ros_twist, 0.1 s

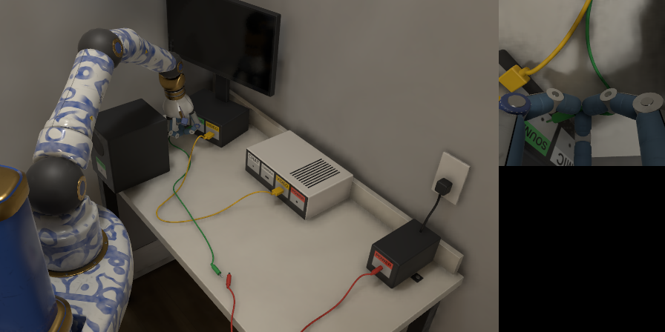R 674 -116 49, 13 -10 -99, 11 99 -9, 4, tips 0 -10 133, 8 5 132, -8 6 134. Base. Camera -695 -415 1000, 79 5 -61, 10 -99 4

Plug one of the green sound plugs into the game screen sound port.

twist: {linear: {x: 0.038, y: -0.014, z: -0.034}, angular: {x: -0.01, y: 0.03, z: -0.02}}
gripper: {position: 0.000}
thumb: {thumb_x: 0.000, thumb_y: 0.000, thumb_z: 0.000}
index: {index_x: 0.000, index_y: 0.000, index_z: 0.000}
middle: {middle_x: 0.000, middle_y: 0.000, middle_z: 0.000}
cmd_vel: {linear: {x: 0.000, y: 0.000}, angular: {z: 0.00}}
